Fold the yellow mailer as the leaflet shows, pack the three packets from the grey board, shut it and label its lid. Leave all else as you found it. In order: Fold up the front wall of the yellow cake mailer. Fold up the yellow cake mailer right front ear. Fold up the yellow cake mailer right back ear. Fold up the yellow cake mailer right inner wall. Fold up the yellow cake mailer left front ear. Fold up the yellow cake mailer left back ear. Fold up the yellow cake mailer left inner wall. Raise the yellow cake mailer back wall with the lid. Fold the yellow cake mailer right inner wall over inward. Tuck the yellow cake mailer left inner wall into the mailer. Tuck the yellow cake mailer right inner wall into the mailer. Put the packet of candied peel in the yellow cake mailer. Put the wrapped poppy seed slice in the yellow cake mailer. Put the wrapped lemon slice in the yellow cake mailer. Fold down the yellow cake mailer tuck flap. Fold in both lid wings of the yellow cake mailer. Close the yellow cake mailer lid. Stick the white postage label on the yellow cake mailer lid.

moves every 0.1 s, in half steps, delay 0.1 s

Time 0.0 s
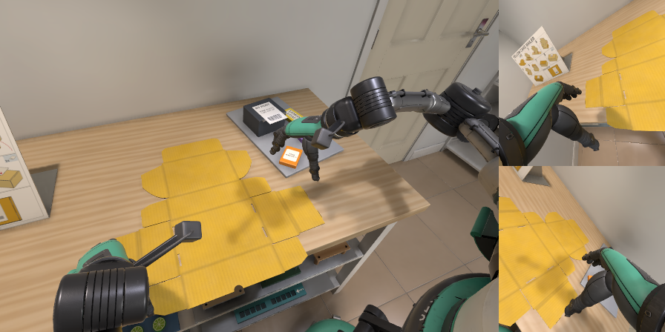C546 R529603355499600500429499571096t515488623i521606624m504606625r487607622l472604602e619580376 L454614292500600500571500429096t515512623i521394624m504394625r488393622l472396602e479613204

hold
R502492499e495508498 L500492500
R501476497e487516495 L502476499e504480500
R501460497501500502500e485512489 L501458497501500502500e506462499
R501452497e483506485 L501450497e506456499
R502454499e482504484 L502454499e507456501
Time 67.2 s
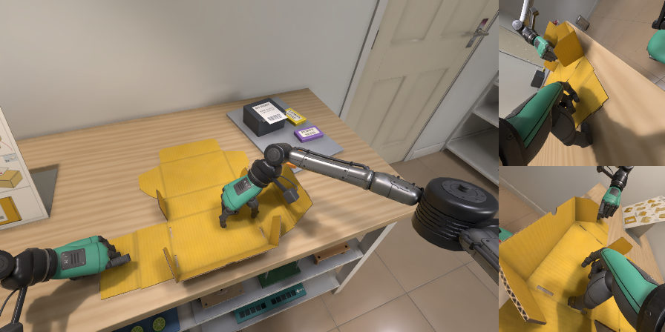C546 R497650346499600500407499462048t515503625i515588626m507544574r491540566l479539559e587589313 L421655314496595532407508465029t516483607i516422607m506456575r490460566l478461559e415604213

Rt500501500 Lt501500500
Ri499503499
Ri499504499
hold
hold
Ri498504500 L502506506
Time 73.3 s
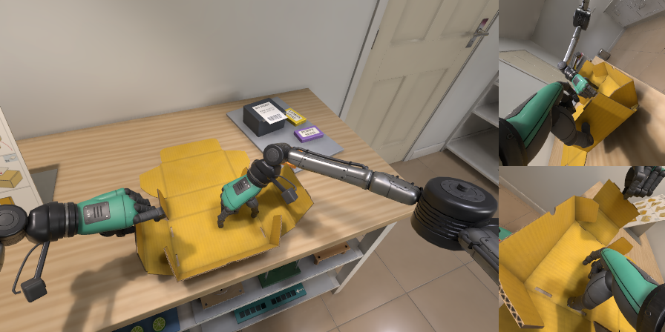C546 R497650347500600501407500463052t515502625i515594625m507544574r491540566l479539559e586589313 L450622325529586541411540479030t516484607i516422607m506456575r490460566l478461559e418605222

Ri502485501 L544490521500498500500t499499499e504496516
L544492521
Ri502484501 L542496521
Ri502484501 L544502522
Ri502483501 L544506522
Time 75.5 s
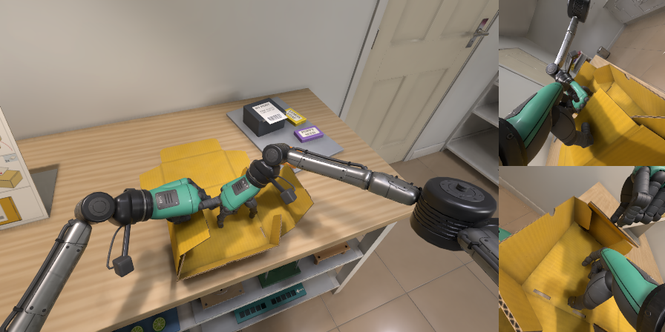C546 R496650346499600501407500463049t515503624i515591625m507544574r491540566l479539559e586589313 L475626335524588540409535477030t517484607i516423607m506456575r490460566l478461559e425607234

L486452513463492526500
L478456516456494523500t499500500
L471464519455494521500
Ri502480500 L459478531472494521500t499499500
Rt499500500 L447492544494496522500
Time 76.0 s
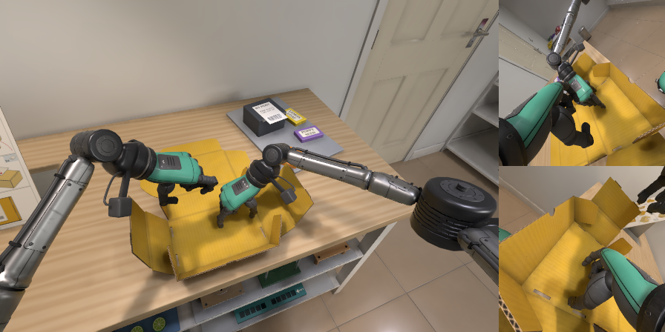C546 R496650346499600501407499463049t515503624i515591625m507544574r491540566l479539559e586589313 L470614337501600510407504464030t516484607i516423607m506456575r490460566l478461559e427591250

L437512557512498523500e508472518
Rt500500501 L430526566523498523500
Rt501500500 L429532569527498523500
Ri502482500 L435536567528498521500
L451546553521498515500
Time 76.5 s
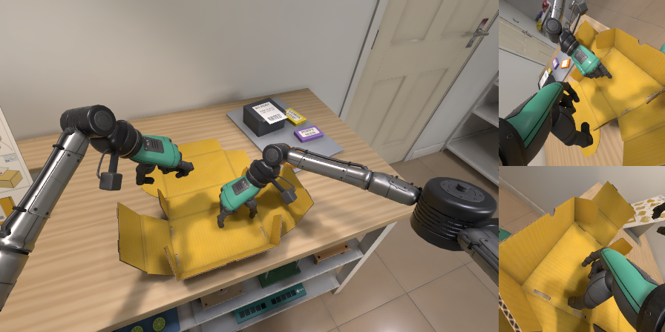C546 R496650346499600501407500463048t515503625i515590625m507544574r491540566l479539559e586589313 L452616351480596519409488460029t516483607i516423607m506456575r490460566l478461559e430584256

Rt501500500 L468558537513500510500
L485564526507500506500
Rt502500500 L494560518
Ri502483500 L500540511
hold
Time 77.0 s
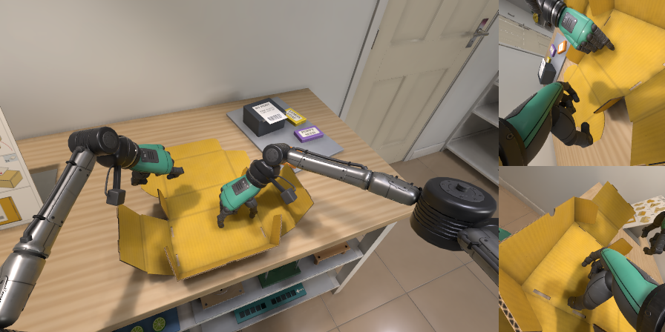C546 R496650346499600500407499463049t515503624i515590625m507544574r491540566l479539559e586589313 L443630360472592528410485458029t516483607i516423607m506456575r490460566l478461559e434589257

hold
Rt502500500i501483500 L499502503
hold
Ri501484500
Rt503500501
hold
L502504504t500496499i500503500
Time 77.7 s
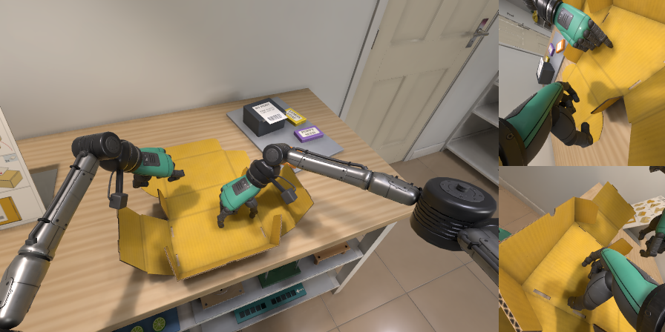C546 R496650346499600500407499463049t515503624i515590625m507544574r491540566l479539559e586589313 L443631360471591529410485458029t516483607i516422607m506456575r490460566l478461559e434589257

L502518504t501494499i501505500
Ri502485500 L502530506
L503536507i501505500
L505536507i500505500
Rt502499500 L505538507i500505500
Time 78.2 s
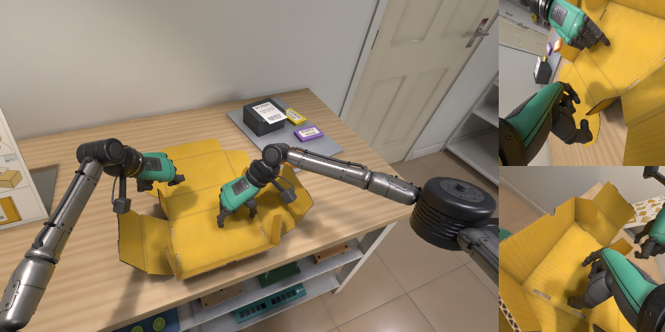C546 R496650346500600501407500463049t516503625i515590625m507544574r491540566l479539559e586589313 L443636361471591529410485458021t517478606i517428607m506456575r490460566l478461559e435591257

Ri501485501 L505536507t499504500i500505500
L502522506i500505500
Rt502499499 Li500505500
Li501505500
Ri501485500 Lt500501500i500505500
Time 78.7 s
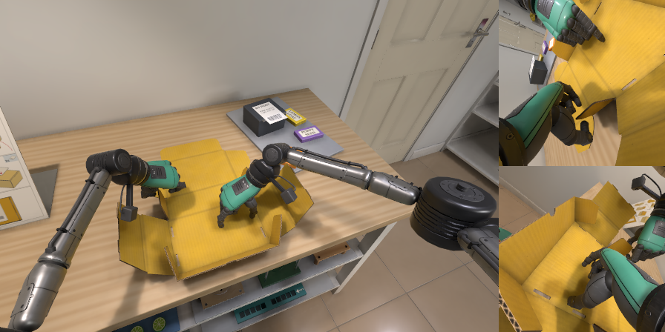C546 R496650346499600501407500463049t516503625i515590626m507544574r491540566l479539559e586589313 L444643361471591529410485458020t516481606i518435607m506456575r490460566l478461559e437594258

Li500505500
Li500505500
Li501505500
Ri502486501 Li501505500
Li501505500
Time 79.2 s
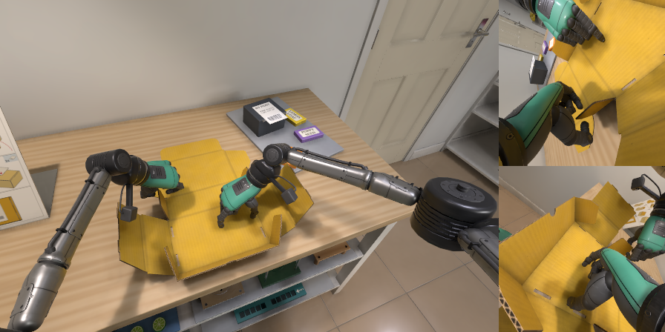C546 R496650346499600500407499463050t517502624i515590625m507544574r491540566l479539559e586589313 L444643361471591529410485458018t516482606i518442608m506456575r490460566l478461559e437594258

Rt501500501 Li500505500
Lt500499500i500501499
Li500501500
Lt500496500i500502500
Lt501496500
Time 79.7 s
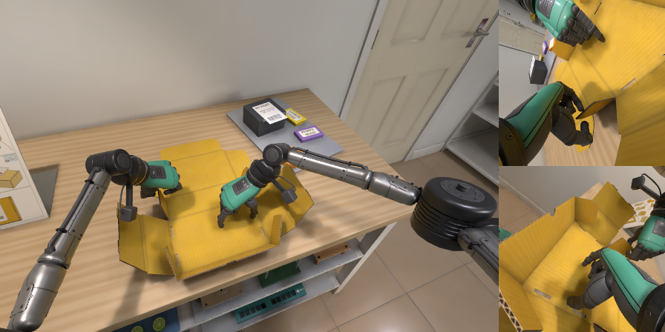C546 R496650346499600501407500463049t517503625i515591626m507544574r491540566l479539559e586589313 L444643361471591529410485458015t516481606i519447607m506456575r490460566l478461559e437594258

Lt501496500
Lt501495500
Lt501495500
Lt500495500
Lt500495500
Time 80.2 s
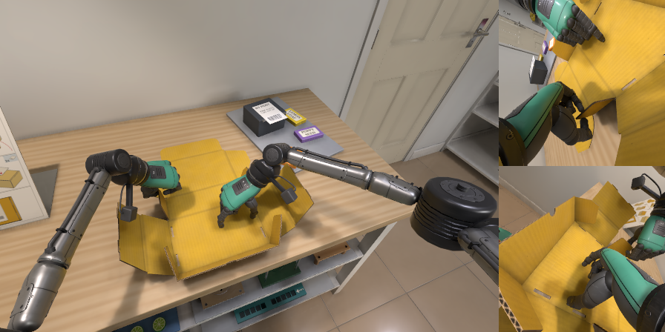C546 R496650346499600501407500463049t517503625i515591626m507544574r491540566l479539559e586589313 L444643361471591529410485458007t517474606i519449608m506456574r490460566l478461559e437594258

Lt500495500
Lt500495500
Lt500495500
Ri502486500 Lt500495500
Rt501499499 L502502504t500495500
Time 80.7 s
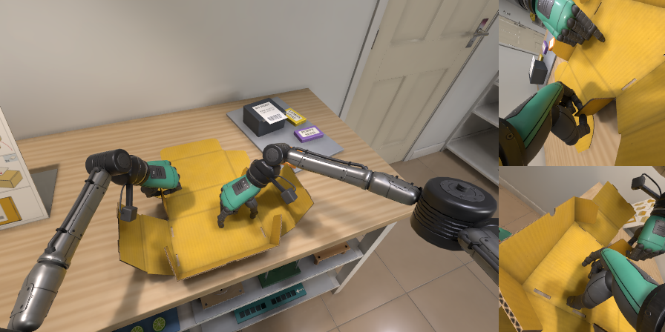C546 R496650346499600501407500463049t517503625i515591626m507544574r491540566l479539559e586589313 L444643361471591529410485458000t517467607i519449608m506456574r490460566l478461559e437594258

Rt500499499 L505492491t500498499i500502499
Rt500499499 L510480476t501495497i502507496m500500498r500500498l501500499e467500473
L514476466t502490494i503511493m500500497r500500497l501500497e461500464
Ri501486501 L516478461t502488493i502512491e463502464
L519486457m500500497r500500497
